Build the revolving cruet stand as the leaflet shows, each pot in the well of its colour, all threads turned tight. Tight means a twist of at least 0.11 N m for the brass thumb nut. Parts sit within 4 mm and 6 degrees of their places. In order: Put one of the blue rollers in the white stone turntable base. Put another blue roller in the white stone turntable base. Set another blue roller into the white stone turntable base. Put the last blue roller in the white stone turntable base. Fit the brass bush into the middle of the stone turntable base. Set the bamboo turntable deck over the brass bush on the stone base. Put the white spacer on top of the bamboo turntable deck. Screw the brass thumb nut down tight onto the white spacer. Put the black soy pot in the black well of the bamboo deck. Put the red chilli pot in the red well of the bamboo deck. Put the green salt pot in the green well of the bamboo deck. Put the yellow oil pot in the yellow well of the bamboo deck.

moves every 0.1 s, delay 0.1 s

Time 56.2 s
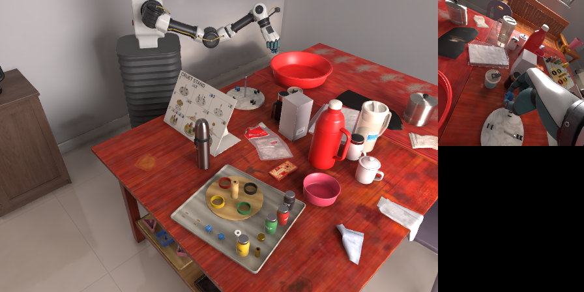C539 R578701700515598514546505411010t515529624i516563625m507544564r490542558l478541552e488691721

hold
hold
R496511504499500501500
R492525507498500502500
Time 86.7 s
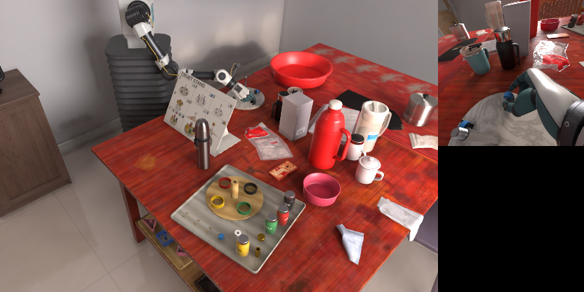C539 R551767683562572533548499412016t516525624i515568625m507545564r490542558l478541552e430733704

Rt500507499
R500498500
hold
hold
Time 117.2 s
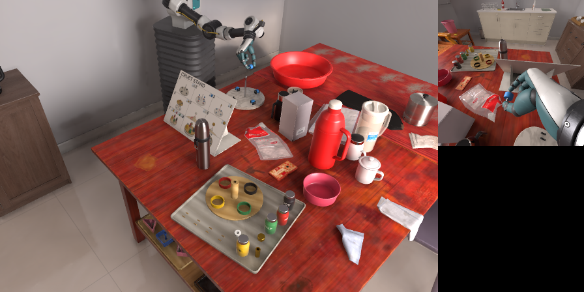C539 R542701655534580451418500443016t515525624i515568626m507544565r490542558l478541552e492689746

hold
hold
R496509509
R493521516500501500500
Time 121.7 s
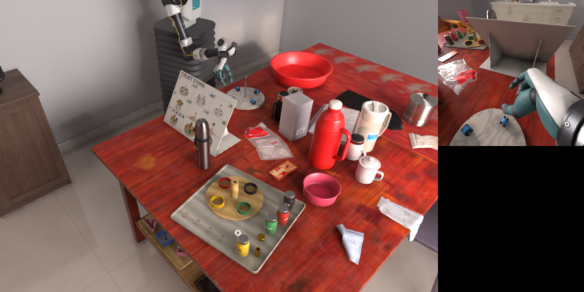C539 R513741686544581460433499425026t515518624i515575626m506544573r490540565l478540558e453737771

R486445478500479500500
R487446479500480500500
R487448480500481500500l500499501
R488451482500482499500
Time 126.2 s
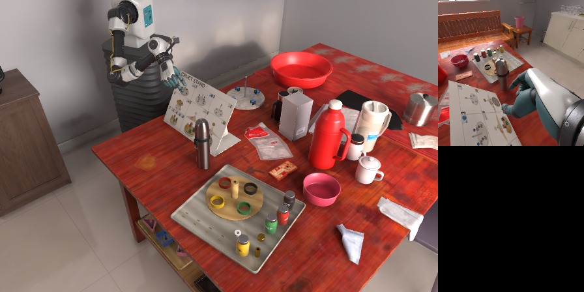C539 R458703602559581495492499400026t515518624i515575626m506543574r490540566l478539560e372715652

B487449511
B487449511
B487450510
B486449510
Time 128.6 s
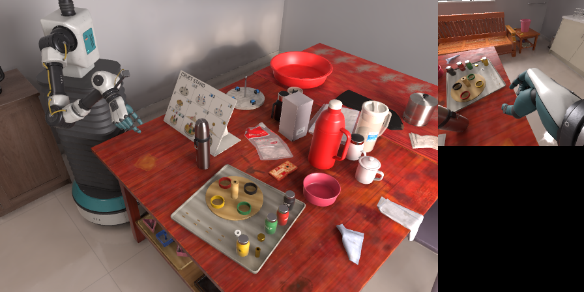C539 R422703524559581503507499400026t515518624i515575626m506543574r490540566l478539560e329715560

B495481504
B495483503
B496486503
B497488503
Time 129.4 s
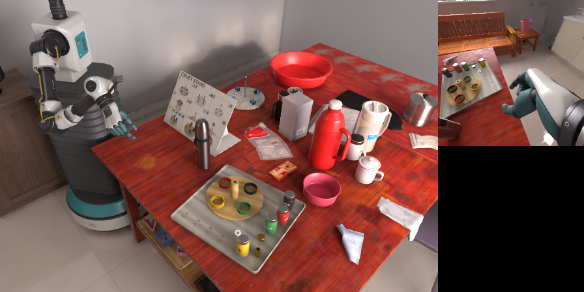C539 R418703516559581504508499400026t515518624i515575626m506543574r490540566l478539560e325715549

B498498503
B495496508
B492491516
B488487523
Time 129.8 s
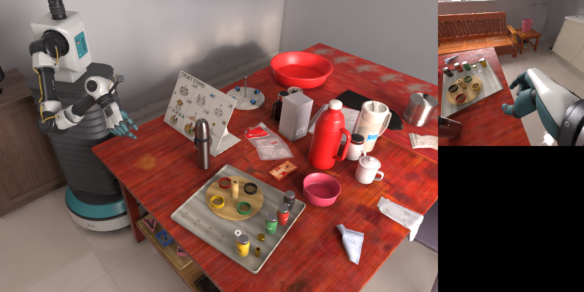C539 R420703517559581505510499400026t515518624i515575626m506543574r490540566l478539560e325715548

B484483530
B481479536
B479475543
B476472548
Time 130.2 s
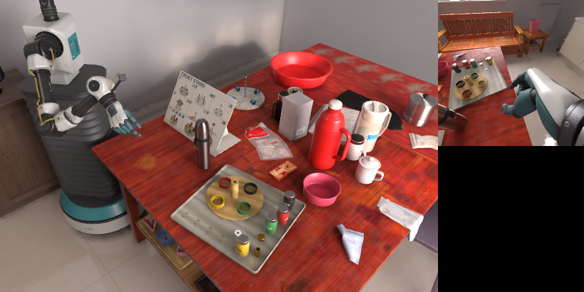C539 R423703520558581510519499402026t515518624i515575626m506543574r490540566l478539560e325714543

B473469553
B472467556
B471466559
B470464561
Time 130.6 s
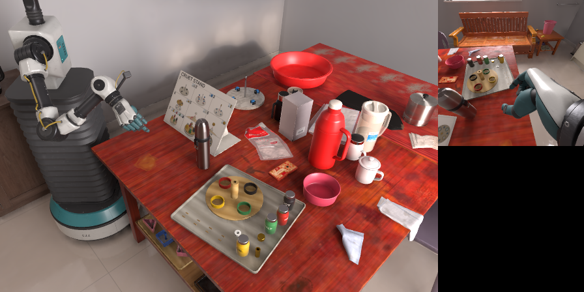C539 R429703528556581519534499406026t515518624i515575626m506543574r490540566l478539560e329715536

B469463562
B469463562
B468463564
B469464562
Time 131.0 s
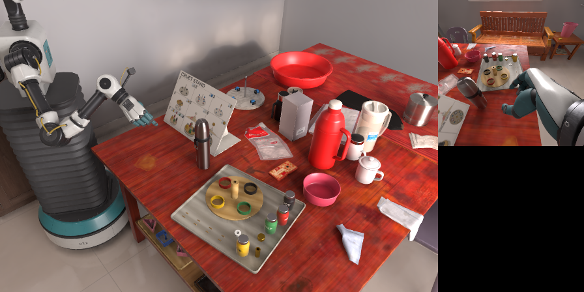C539 R435703538551581529550499413026t515518624i515575626m506543574r490540566l478539560e335715528

B471466558
B472467556
B474470552
B477473547
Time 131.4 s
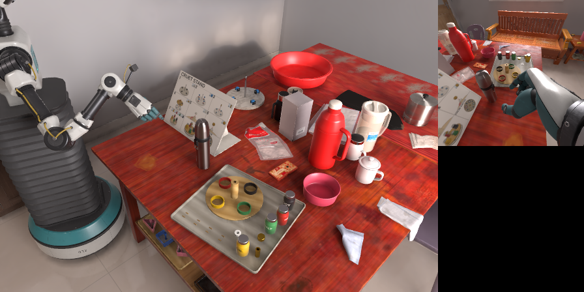C539 R438703547546581537564499423026t515518624i515575626m506543574r490540566l478539560e342715522

B479476541
B482479536
B485483529
B489487522
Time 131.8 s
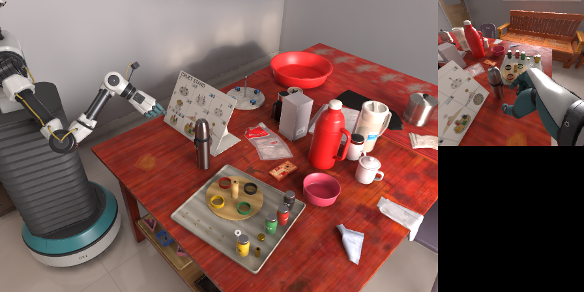C539 R440703554541581542572499431026t515518624i515575626m506543574r490540566l478539560e347715518

B492492515
B496496507
hold
B500498500
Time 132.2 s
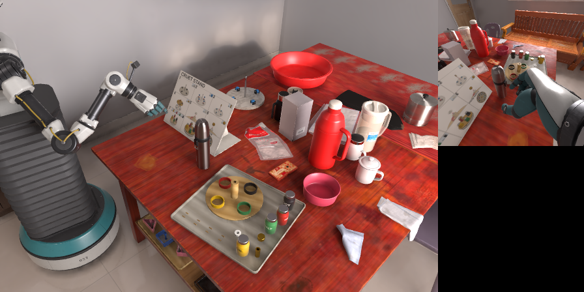C539 R440703557540581544575499434026t515518624i515575626m506543574r490540566l478539560e350715516

B499495501
B497492502
B496490503
B495487503
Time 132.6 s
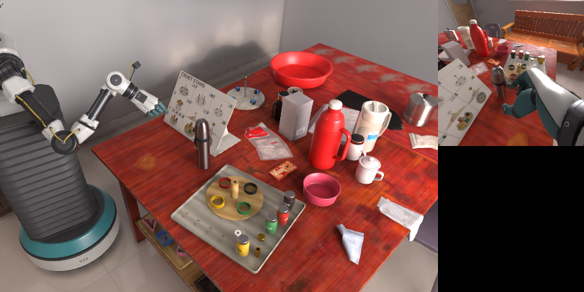C539 R441703555539581544575499434026t515518624i515575626m506543574r490540566l478539560e350715514

B495485503
B494482504
B493480505
B492478505
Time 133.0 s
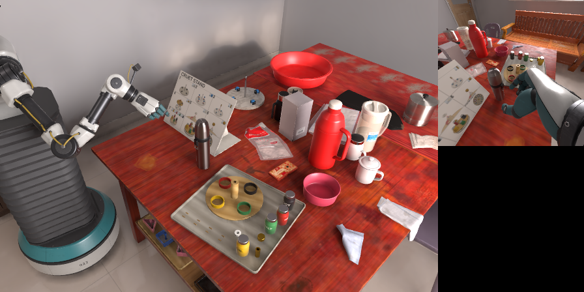C539 R442703550539581544576499435026t515518624i515575626m506543574r490540566l478539560e352715509

B492476505
B491474506
B490471507
B489470507
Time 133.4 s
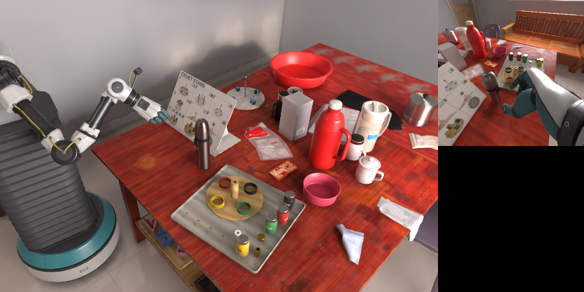C539 R445703543538581545577499436026t515518624i515575626m506543574r490540566l478539560e356715500

B489468507
B488466507
B488463508
B487462509
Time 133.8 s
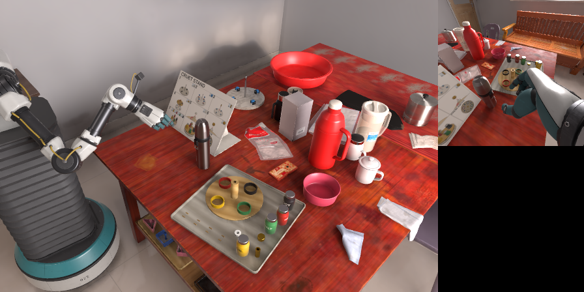C539 R449703532537581546578499437026t515518624i515575626m506543574r490540566l478539560e360715488

B487461509
B486459509
B485458509
B485457510
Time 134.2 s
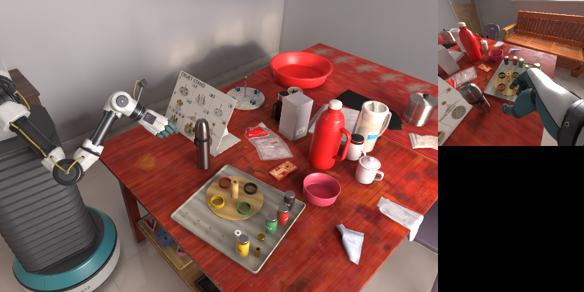C539 R455703518536581547580499440026t515518624i515575626m506543574r490540566l478539560e368715470

B485456510
B485455510
B484453511
B484452511
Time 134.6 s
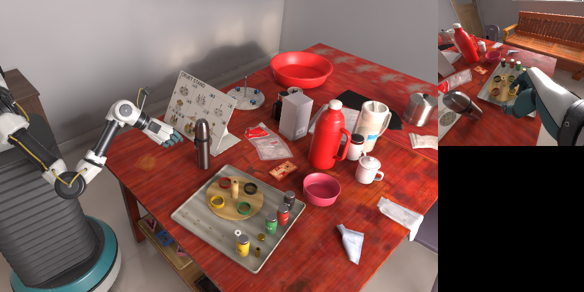C539 R460703506535581548581499442026t515518624i515575626m506543574r490540566l478539560e374715458

B483451511
B483452510
B483452511
B483451511
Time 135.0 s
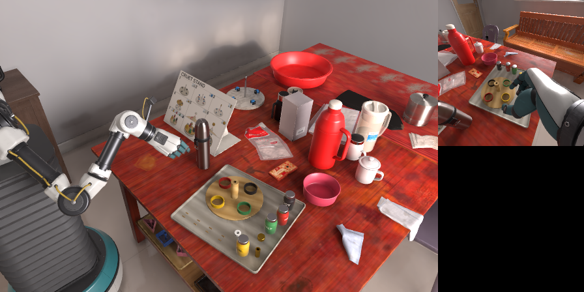C539 R468703491533581549583499444026t515518624i515575626m506543574r490540566l478539560e382715441

B484451511
B484451511
B483451511
B483452511
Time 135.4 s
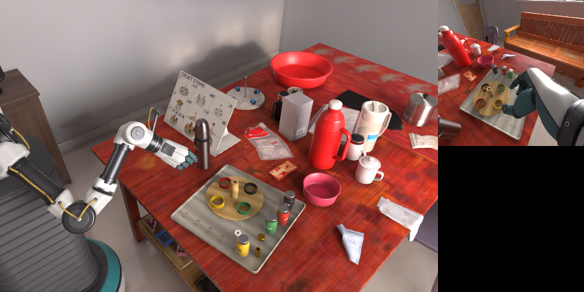C539 R475703477532581550585499447026t515518624i515575626m506543574r490540566l478539560e392715424

B483452511
B484453511
B484453510
B485453510
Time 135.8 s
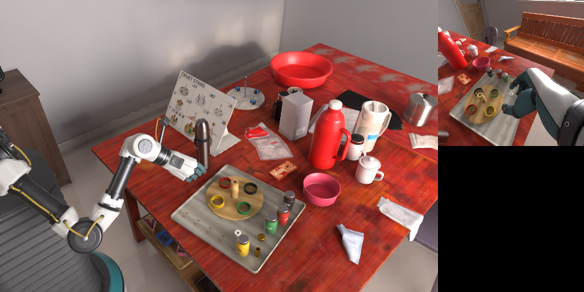C539 R483703463530581551586499450026t515518624i515575626m506543574r490540566l478539560e401715407

B485454510
B485457510
B485457510
B486458510
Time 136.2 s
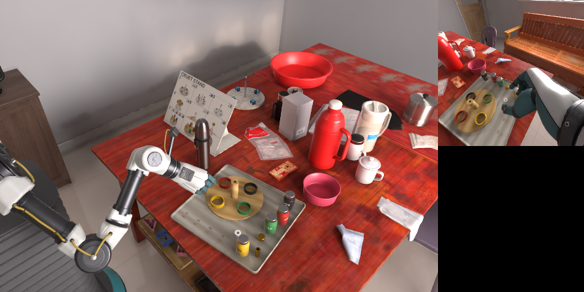C539 R491703450529581552588499452026t515518624i515575626m506543574r490540566l478539560e411715391

B486459509
B486461509
B487463508
B488464508
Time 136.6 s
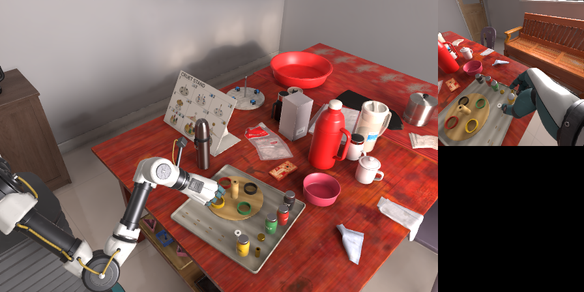C539 R498703439527581552589499455026t515518624i515575626m506543574r490540566l478539560e420715378

B489466507
B489468507
B490471507
B490473507
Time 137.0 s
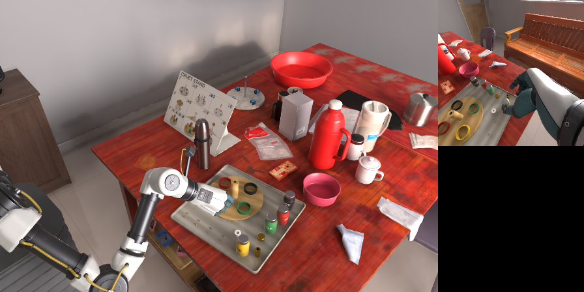C539 R505703429526581553590499456026t515518624i515575626m506543574r490540566l478539560e428715367

B491475506
B492476505
B493479504
B493481504
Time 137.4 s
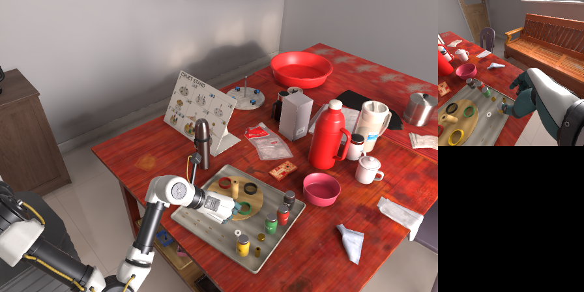C539 R509703423525581553591499458026t515518624i515575626m506543574r490540566l478539560e434715359

B494484504
B495486504
B496488503
B497490502
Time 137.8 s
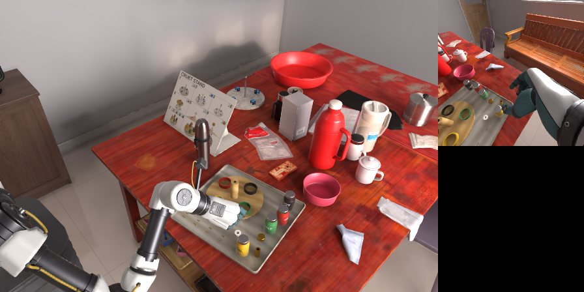C539 R513703418525581554591499459026t515518624i515575626m506543574r490540566l478539560e438715353

B498493501
B499496501
hold
hold
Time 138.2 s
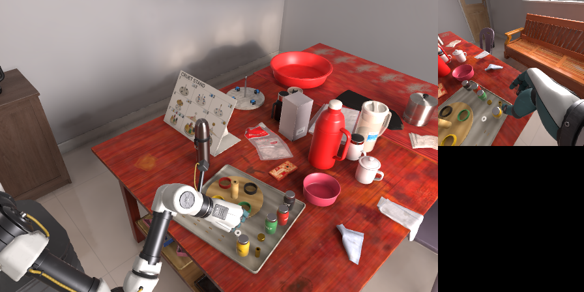C539 R514703417524581554591499459026t515518624i515575626m506543574r490540566l478539560e440715351

hold
hold
hold
R504510501500497500500t500505500i500494500
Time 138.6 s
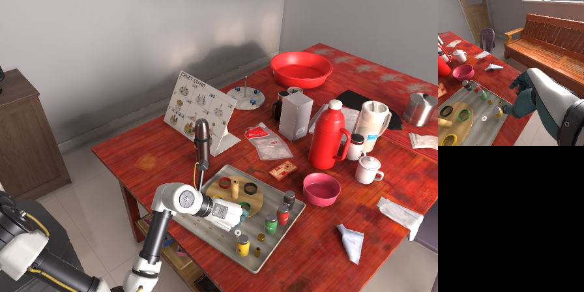C539 R514703417524581554591499459026t515518624i515575626m506543574r490540566l478539560e440715350

R509523502501494500500
R514537503501491500500t500505500
R518544503502490499500t500504500i500494499m500500499r500500499l501500499
R520549503502488499500t500501500i500499500m499500500r500499500l501500500
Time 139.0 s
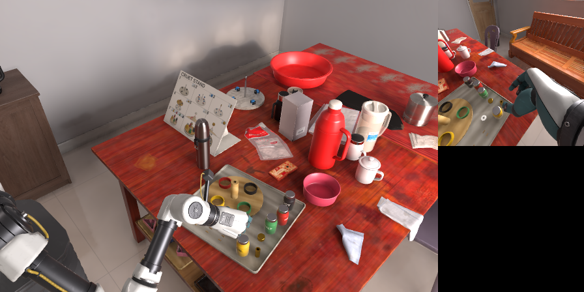C539 R518713418519580556595500468018t515524624i515569626m506543574r490540566l478539560e439715346

R520550503502488499500m500500501r500499500
R520551504502488500500i500502500m500500501r500500501
R520550505502488500500
R521551504502488499500
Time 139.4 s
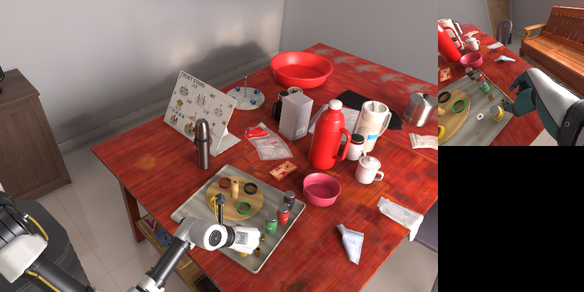C539 R526734419510579561599500483017t515524624i515569626m506543575r490540566l479539560e435717344

R521550504502488499500
R520548504502489500500
R518543504502490500500
R513534503501492499500
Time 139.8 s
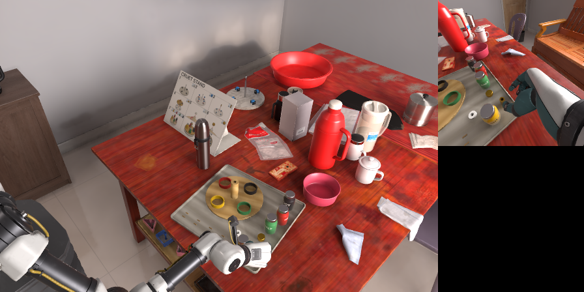C539 R534754421500577564600501499017t515524624i515569625m506543575r490540567l479539560e436720353

R509523503500494499500
R504510502500497499500
hold
hold
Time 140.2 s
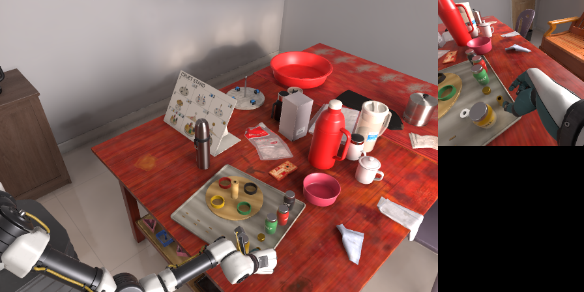C539 R538763422496577564600500507017t515524624i515569625m506543575r490540567l479539560e439718361

hold
hold
R498505506
R497512512
R496517516
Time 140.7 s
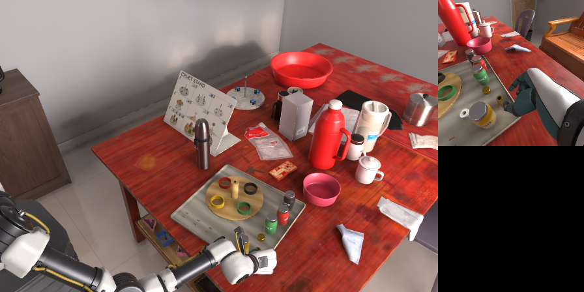C539 R538763422496577564600500506017t515524624i515569625m506543575r490540567l479539560e439718362

R497516515
R498513513500500500500
R497510510
R498505505
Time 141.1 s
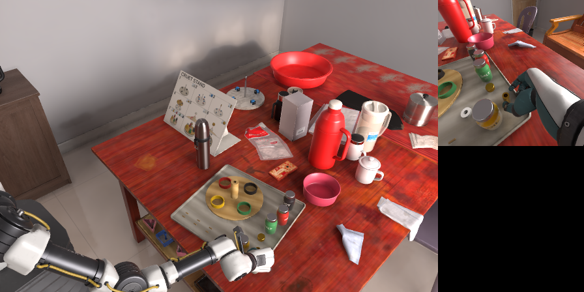C539 R537770428495576564600500507017t515524624i515569625m506543575r490540567l479539560e439718370

hold
hold
hold
hold
hold
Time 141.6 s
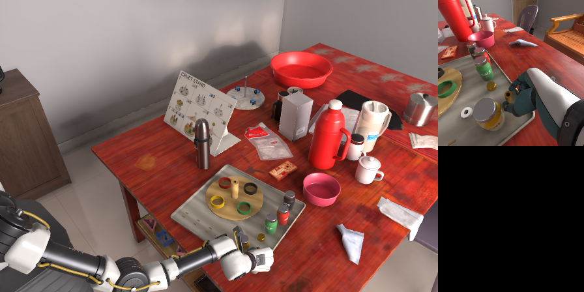C539 R537772430496576564600500507017t515524624i515569625m506543575r490540567l479539560e439718372

R497497500
hold
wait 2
Rt500505500i500495500
hold
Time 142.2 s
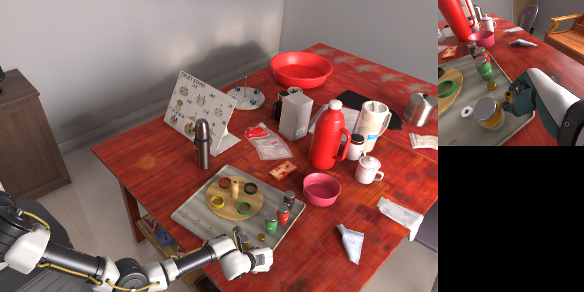C539 R537772430496577564600500507017t515524624i515569625m506543575r490540567l479539560e439718372

Rt500505500i500495500
Rt500505500i500494500
Rt500504500i500495500
Rt500504500i501494500
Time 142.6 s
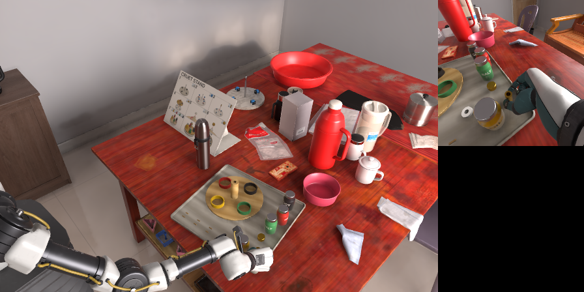C539 R537772430495577564600500507008t515530624i515563626m506543575r490540567l479539560e439718372

R498498500t500501499i501497499r500500499
Rt500506498i501493498m500500498r500500498l500500499
Rt501510497i502490496m500500497r500500497l500500497
R498496500t501511497i501491497m500500497r500500497l501500497
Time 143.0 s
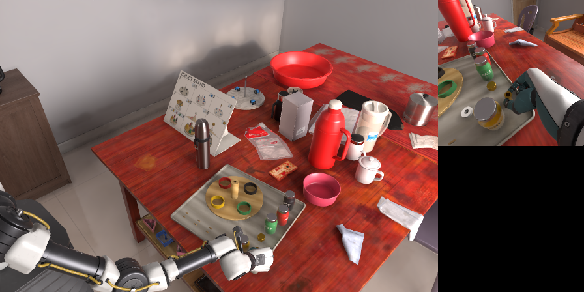C539 R537772430496577564600500507006t515531624i516560626m506543574r490540566l479539559e439718372

R498489500i501490497m500500497r500500497
R499478500500501500500i501491497m500500497r500500497l501501497
R499465502500502500500m500500497r500500497
R500455505500504500500
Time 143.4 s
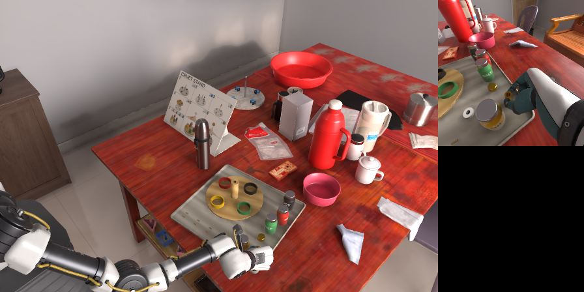C539 R537769430496576564600500506005t515532624i516560625m506544570r490540562l479539556e439719370

R501450512500508500500m500500497r500500497l500500498
R503448519500512500500
R504448525500515500500
R505447527500516500500m500500497r500501498l500501498
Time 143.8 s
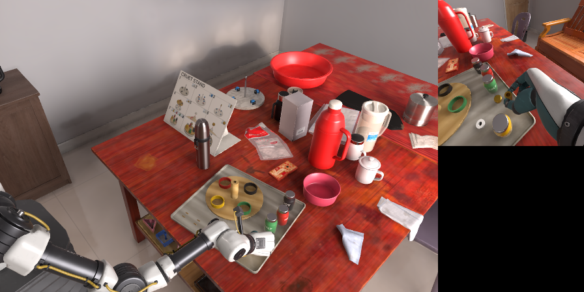C539 R538752434502577564600501496005t515532624i516560625m506544567r490540559l479540553e438719370

R504448527500516500500
R504448526500517500500
R505448526500517500500m500501498r499501499l500501499
R505448526500517500500
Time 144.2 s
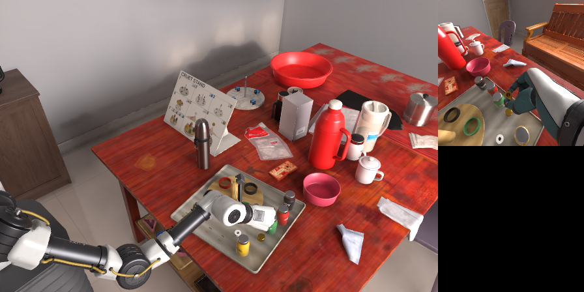C539 R541732444516577562597501474005t515532624i516560625m507544564r491541557l479541551e439716384

R505447527500516499500
R504448527500516500500r500502499
R504451525499516500500
R503453523499515500500
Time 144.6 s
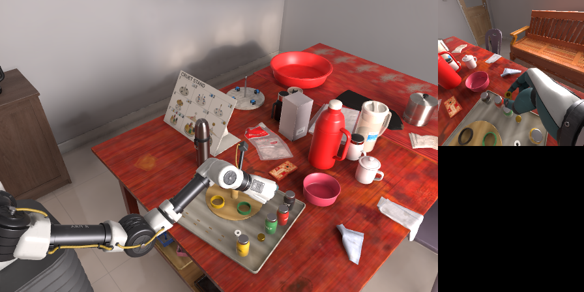C539 R544712454529577557588501453006t515532624i516560625m507545563r490542556l478542551e441705402

R502463518499511499500
R501473512500508499500
R500487505
R499492502
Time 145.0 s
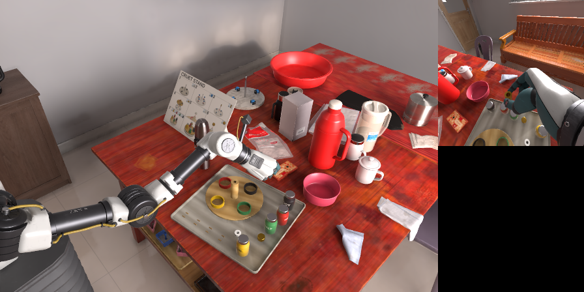C539 R546698462538577551580500439005t515532624i516560625m507545563r490543556l478542551e442690414

hold
hold
B500501500
B502505499
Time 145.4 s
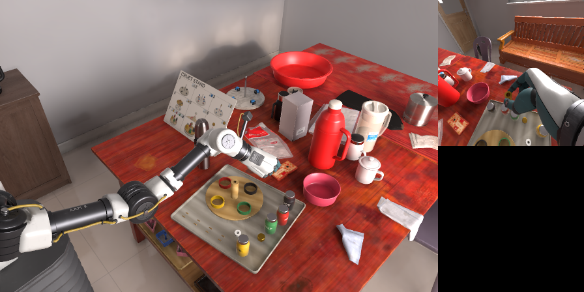C539 R546696462539577551579500438005t515532624i516560625m507545563r490543556l478542551e442689415

B503510497
B505516495
B507522493
B510528491
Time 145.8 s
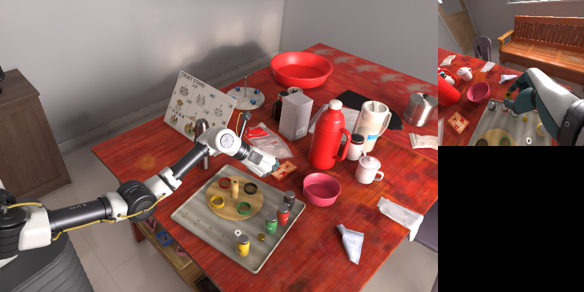C539 R545697464539577551578501438005t515532624i516560625m507545563r490543556l478542551e440689418

B511532490
B512537489
Rt502511497 B514542487
B516546485
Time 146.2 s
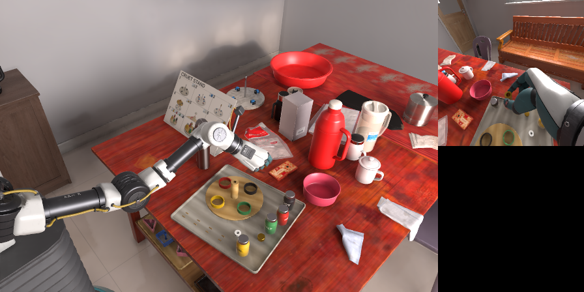C539 R540697470541577549577500436005t515532624i516560625m507545563r490543556l478542551e434689427

R498498500 B518551484
B518555483
B520559482
B521562481
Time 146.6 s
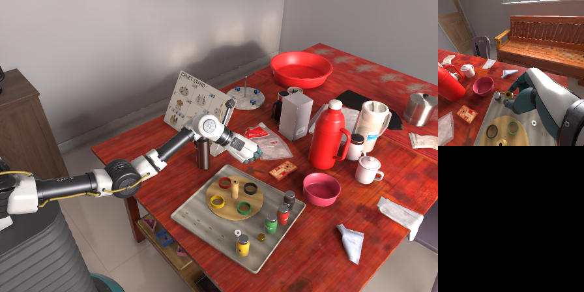C539 R533697480543577547574500432005t516532624i516560625m507545563r490543556l478542551e424689442

B522564480
B523568479
B524569478
B525571478
